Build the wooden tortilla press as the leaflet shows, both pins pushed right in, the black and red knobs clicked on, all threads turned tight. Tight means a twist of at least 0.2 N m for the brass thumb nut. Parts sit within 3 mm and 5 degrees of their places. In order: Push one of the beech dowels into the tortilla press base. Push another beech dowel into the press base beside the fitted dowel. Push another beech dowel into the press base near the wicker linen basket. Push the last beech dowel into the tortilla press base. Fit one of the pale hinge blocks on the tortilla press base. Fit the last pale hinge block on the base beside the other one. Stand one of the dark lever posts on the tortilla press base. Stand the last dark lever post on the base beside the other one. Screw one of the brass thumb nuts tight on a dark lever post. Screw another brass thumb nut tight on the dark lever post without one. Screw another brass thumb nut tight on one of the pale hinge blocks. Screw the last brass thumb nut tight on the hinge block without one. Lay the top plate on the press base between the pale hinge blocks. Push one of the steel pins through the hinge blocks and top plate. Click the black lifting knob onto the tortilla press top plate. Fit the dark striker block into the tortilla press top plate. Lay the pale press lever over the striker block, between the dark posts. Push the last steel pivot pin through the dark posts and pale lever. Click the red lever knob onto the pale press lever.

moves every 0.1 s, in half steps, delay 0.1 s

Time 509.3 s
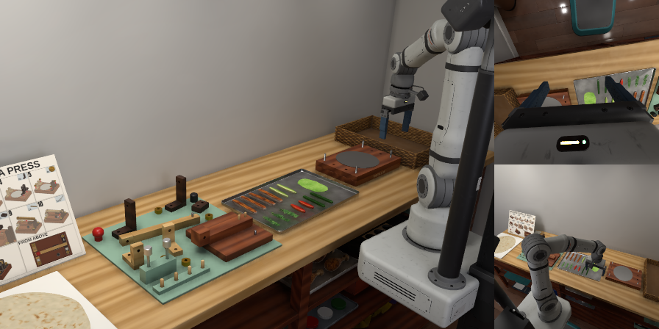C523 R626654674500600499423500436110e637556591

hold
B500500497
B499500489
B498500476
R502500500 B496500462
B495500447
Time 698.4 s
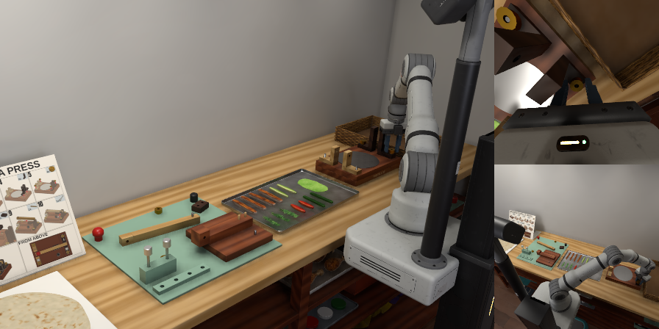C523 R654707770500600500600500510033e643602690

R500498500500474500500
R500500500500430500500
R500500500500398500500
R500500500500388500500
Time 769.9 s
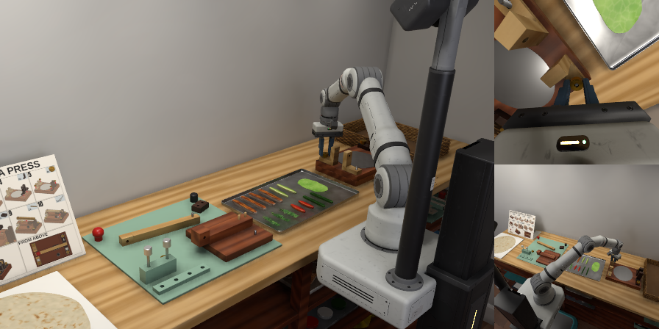C523 R585707755500600500400500493025e596610670

R500500500500614502500
R500500500500614502500
R500500500500614502500
R500500500502614502500
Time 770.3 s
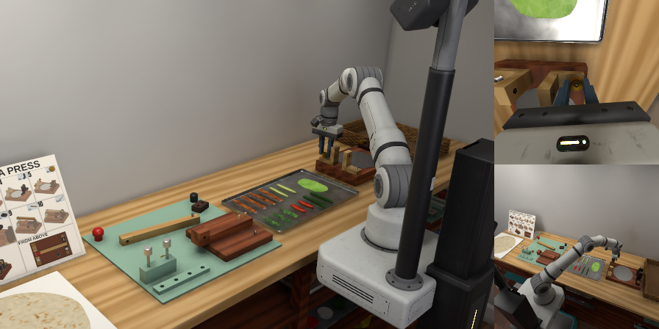C523 R585707755501600500429500571025e596610671

R500500500502614502500
R500500500502614502500
R500500500502614502500
R500500500502616502500
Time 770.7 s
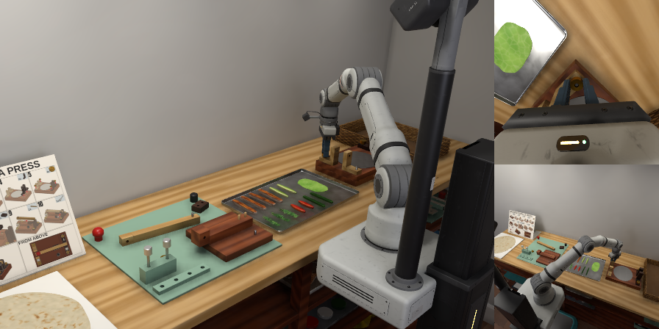C523 R585707755501600500507500600025e596610671

R500500500502590502500
R500500500500544500500
R500500500500512500500
hold
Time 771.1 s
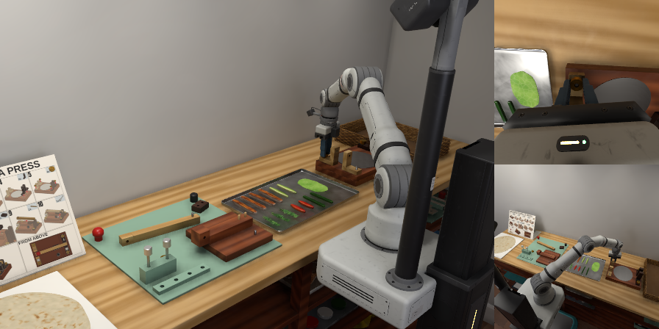C523 R585707755500600500563500578023e596610671

hold
hold
R500500500500526500500
R500500500500548500500
R500500500500538500500
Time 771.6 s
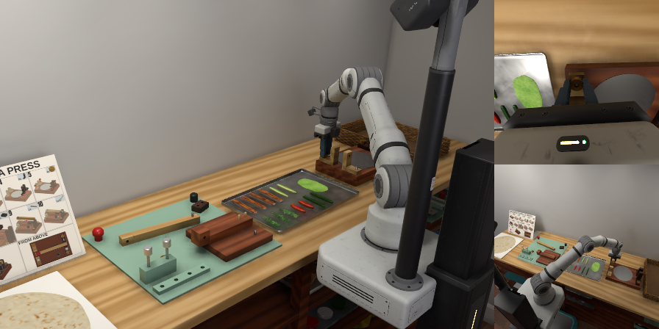C523 R585707755500600500572500570023e596610671

hold
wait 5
R500502498
hold
hold
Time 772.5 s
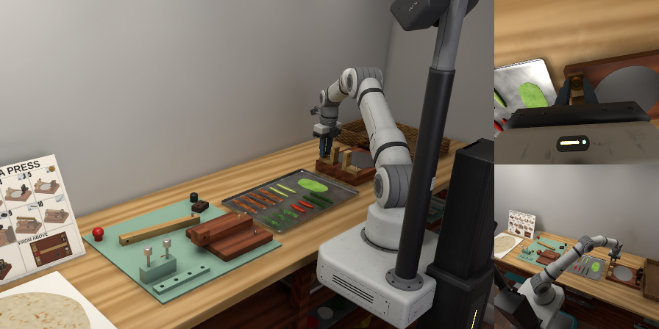C523 R585707755500600500578500562023e596610671

R500502498500504500511
hold
hold
hold
hold
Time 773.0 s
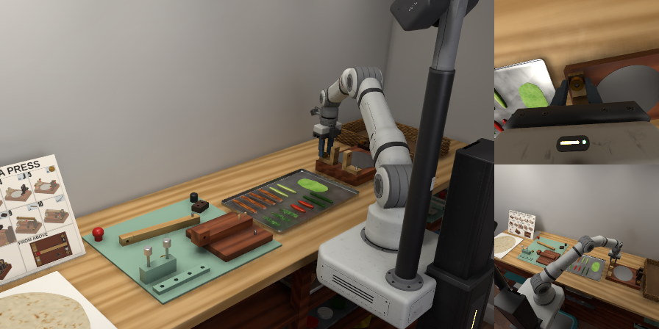C523 R585708755500600500579500561034e596610671

R502498500
hold
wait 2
R500480500
R498458496502498500512
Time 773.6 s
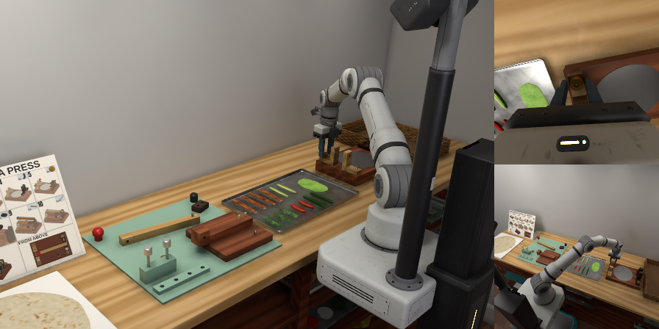C523 R585707755500600500580500561034e596610671

R485444481502492500500
R470444460500486500500
R449464435498476500500
R431486411498468500500
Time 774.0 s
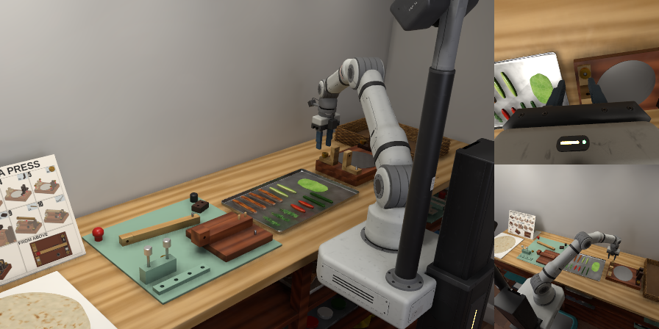C523 R581696749500600501575499567046e595601665

R423500400500464500500
R421502398500462500500
R421502398500462500500
R421502398498462500500
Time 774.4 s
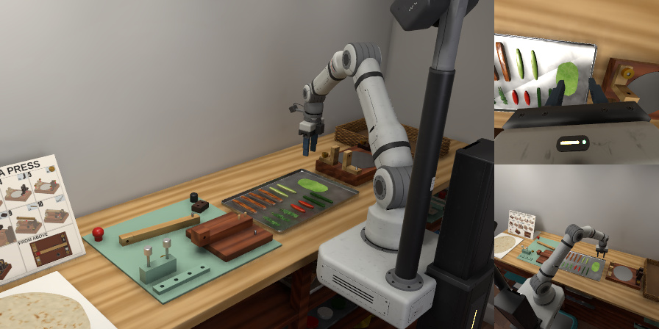C523 R564696727500600501554499584046e588588653

R420502396498464500500
R420504396498464500500
R421504398500462500500
R421502398500462500500
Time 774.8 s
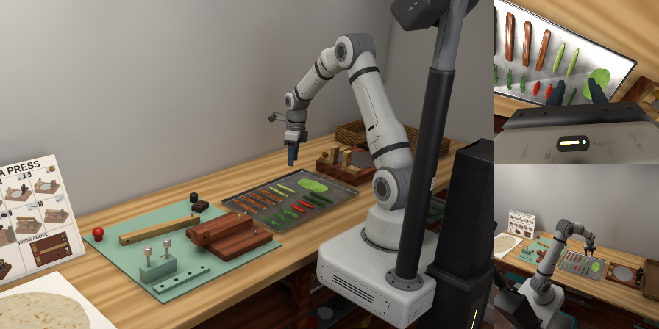C523 R547697705500600501528499596046e580580641

R421502398498462500500
R420502396498462500500
R421502398498464500500
R421502398498464500500
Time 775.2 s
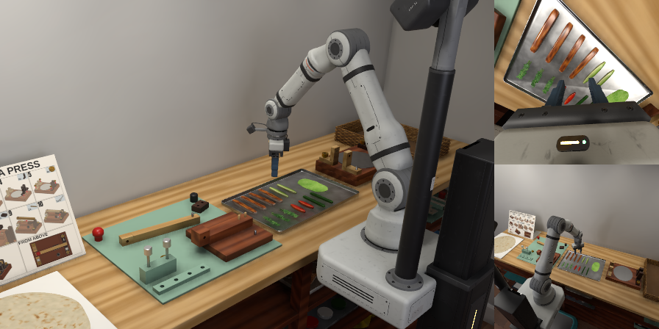C523 R529697682501600501499499600046e573575630

R421504398498462500500
R421504398498462502500
R420504396500464502500
R420502396500464500500
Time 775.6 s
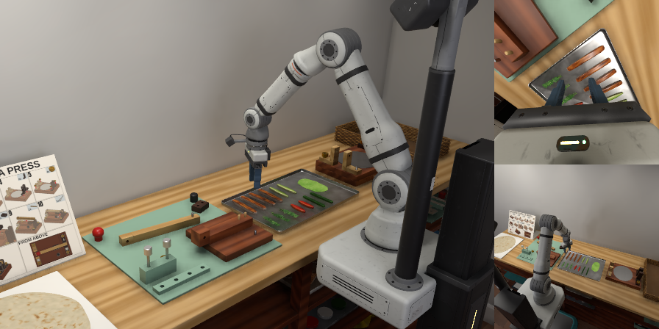C523 R512698660500600501472500596046e565574619

R421502398498462500500
R421502398498462500500
R421502398498462500500
R420504396498462500500
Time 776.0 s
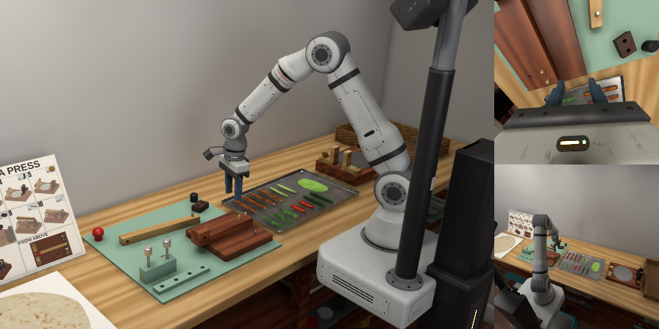C523 R495699637501600501446500584046e556575609

R419504398498464502500
R421504398498464502500
R421502398500462500500
R420502396500462500500
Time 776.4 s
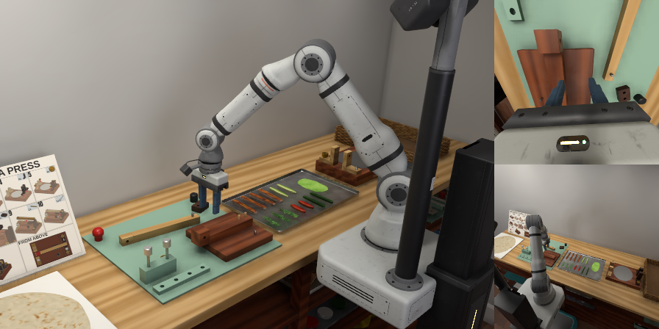C523 R478699615500600500424500566046e547578599

R421502398498464500500
R423504398498464500500
R425508402498462502500
R431514411498460502500
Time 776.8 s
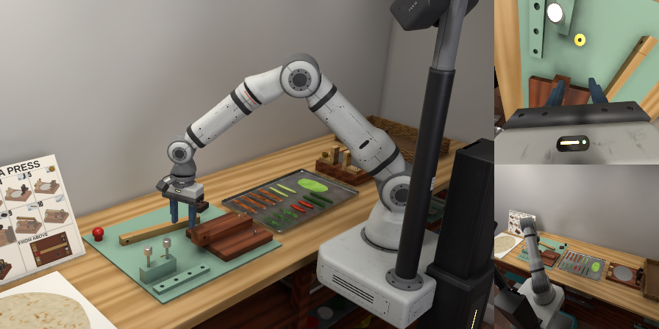C523 R461700592501600500409501542046e537586589

R451534436500458500500
R470554464500456500500
R487558485498464502500
R498548496498476502500
